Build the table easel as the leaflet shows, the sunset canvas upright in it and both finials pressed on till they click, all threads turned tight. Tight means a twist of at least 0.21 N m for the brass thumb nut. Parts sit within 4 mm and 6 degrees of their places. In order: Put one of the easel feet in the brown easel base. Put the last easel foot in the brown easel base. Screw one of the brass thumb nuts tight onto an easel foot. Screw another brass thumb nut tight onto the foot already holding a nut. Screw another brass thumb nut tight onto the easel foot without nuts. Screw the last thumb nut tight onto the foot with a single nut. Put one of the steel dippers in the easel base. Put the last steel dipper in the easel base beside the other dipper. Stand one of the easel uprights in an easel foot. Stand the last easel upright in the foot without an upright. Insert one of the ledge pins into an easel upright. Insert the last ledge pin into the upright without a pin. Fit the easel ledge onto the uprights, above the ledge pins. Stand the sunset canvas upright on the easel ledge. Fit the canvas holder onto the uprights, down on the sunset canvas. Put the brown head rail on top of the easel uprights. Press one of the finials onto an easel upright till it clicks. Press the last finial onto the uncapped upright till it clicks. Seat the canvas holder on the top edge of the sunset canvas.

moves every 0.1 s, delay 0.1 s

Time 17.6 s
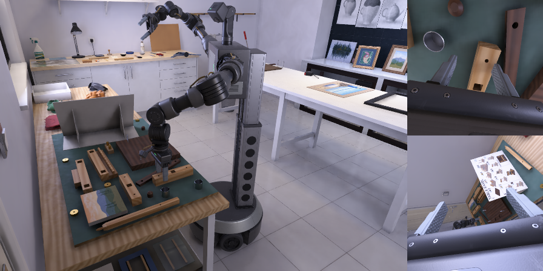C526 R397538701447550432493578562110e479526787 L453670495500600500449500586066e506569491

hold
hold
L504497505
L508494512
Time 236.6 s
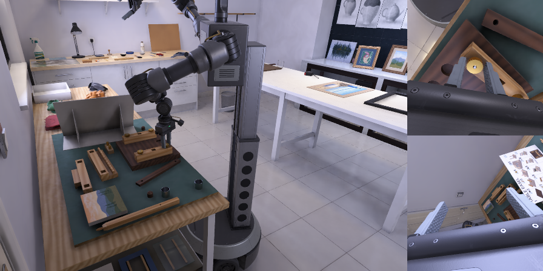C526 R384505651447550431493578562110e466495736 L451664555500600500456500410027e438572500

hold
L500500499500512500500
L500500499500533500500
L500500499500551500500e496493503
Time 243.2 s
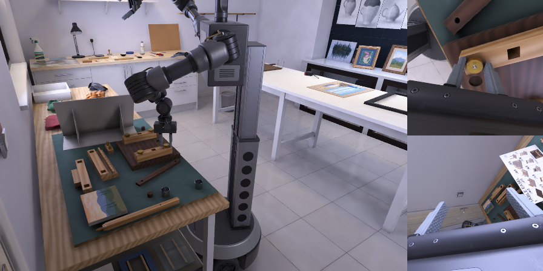C526 R384505650447550431493578562110e466495736 L451664555500600500402500479035e437571501

L500500500500440499500e503505497
L500500500500440500500e498497501
L500500500500444500482e497494502
L500500500500461500500
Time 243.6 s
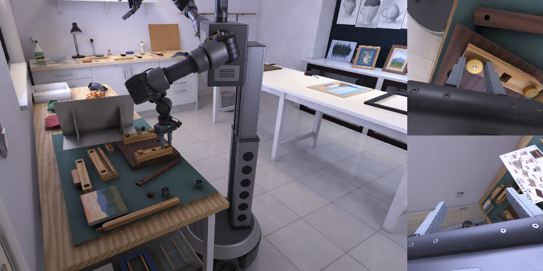C526 R384505650447550431493578562110e466495736 L451664555500600500445500416035e437571501

hold
hold
L500500500500503500500
L500500500500522500500
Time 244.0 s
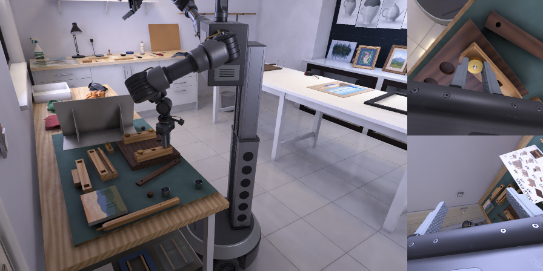C526 R384505651447550431493578562110e466495736 L451664555500600500458500409025e437571501

L500500500500543500500e496494503
L500500500500557501500
L500500500500559501500
L500500500500560501500e495491504
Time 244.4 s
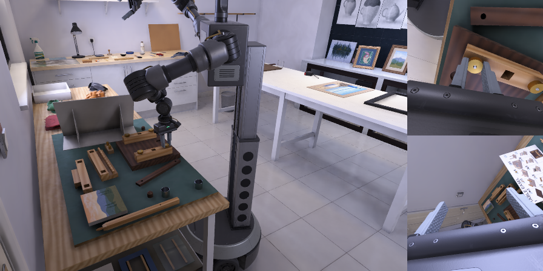C526 R384505651447550431493578562110e466495736 L451664555500600500413500451025e436569502

L500500500500561501500
L500500500500560501500
L500500500500560501500
L500500500500560501500e495490506
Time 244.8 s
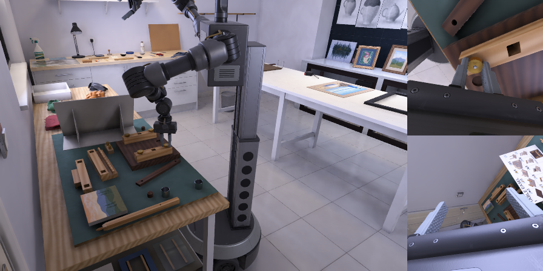C526 R384505651447550431493578562110e466495736 L451664555500600500404500528025e434566503

L500500500500560501500
L501500500500560501500
L501500500500561501500
L501500500500560501500
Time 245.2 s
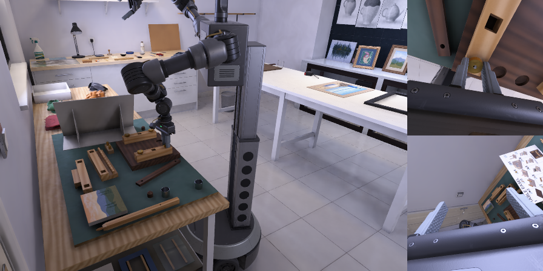C526 R384505651447550431493578562110e466495736 L451664555500600500444500583025e433563505

L501500500500560501500
L501500500500560500500e500500500
L501500499500561500500
L501500499500560500500
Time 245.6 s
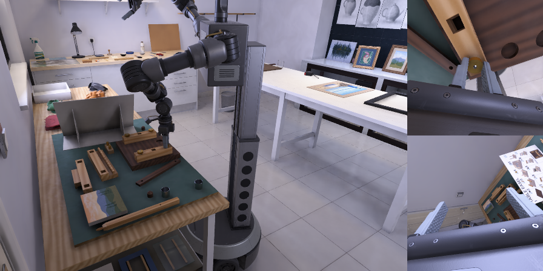C526 R384505651447550431493578562110e466495736 L451664555500600500519500598025e432562506

L501500499500560500500e500499500
L501500499500560501500e501502497
L501500499500560501500
L501500499500560501500
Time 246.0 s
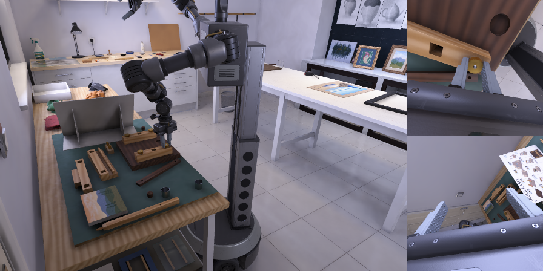C526 R384505651447550431493578562110e466495736 L451664555500600501583500556025e432562506

L501500499499562501500e501503500
L500499499499562501500
L500500500500491500500e499499501
hold
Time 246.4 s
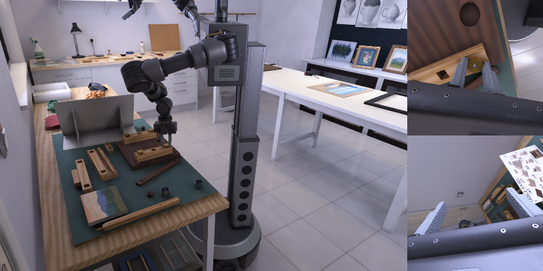C526 R384505650447550431493578562110e466495736 L451664555500600500600500491028e432562506

hold
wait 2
L500500500500501500517
hold
hold
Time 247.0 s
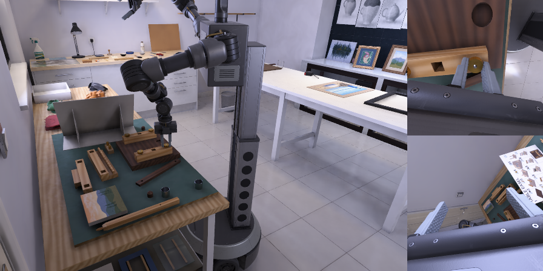C526 R384505651447550431493578562110e466495736 L451664555500600500598500520025e432561507

hold
hold
hold
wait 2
L500499500
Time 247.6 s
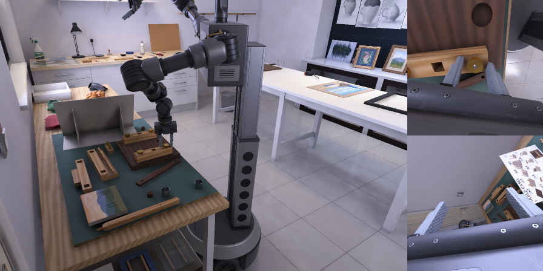C526 R384505651447550431493578562110e466495736 L451664555500600500598500519042e432561507

L500494500
L501487500
L501478500
L500472500
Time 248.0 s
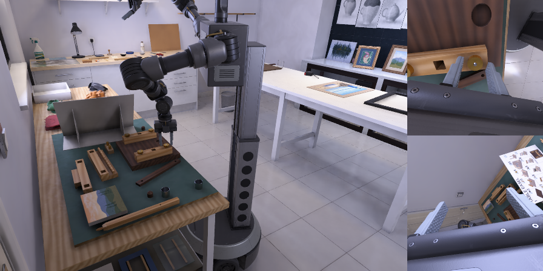C526 R384505651447550431493578562110e466495736 L451661555500600500598500519042e431560507

L500473500
L500480500
L501489500
hold
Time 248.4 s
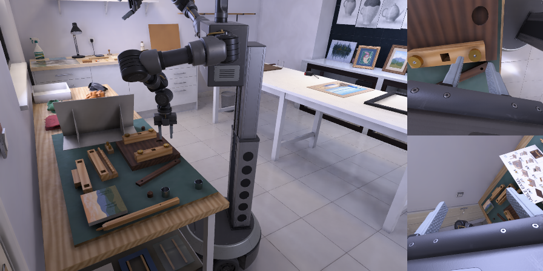C526 R384505651447550431493578562110e466495736 L451652555500600500598500519042e430551507

hold
hold
L505502492500495499520
L511503481500488497500
L520506465500479494500
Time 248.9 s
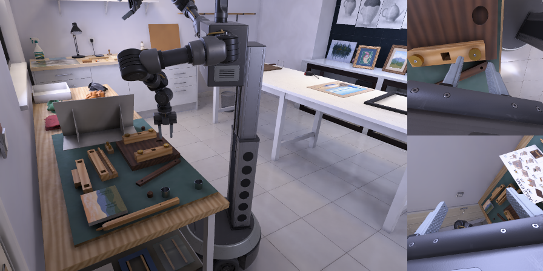C526 R384505651447550431493578562110e466495736 L452652554500600500597500523049e431552504

L527508452499471492500
L533510443498466491500e534514434
L535510438496463491500e543515431
L536510437495462490500e551512430
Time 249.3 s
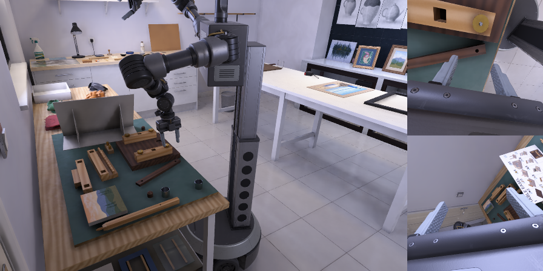C526 R384505651447550431493578562110e466495736 L462655536510599501582491557062e442556481

L537510437494462490500e558510433
L537510438493462490500
L536510438491463490500
L536511439490464490500e561503457
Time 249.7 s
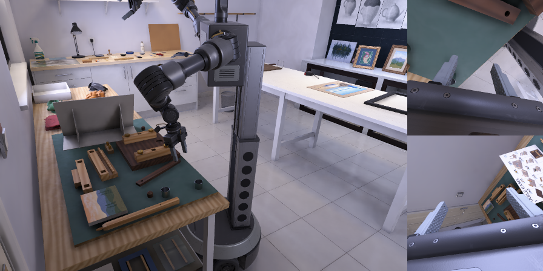C526 R384505651447550431493578562110e466495736 L474658515521598501548489587062e459559462

L534513444490467491500e557503465
L530518456492475493500e543504477
L524522469494482495500
L516522484496491498500
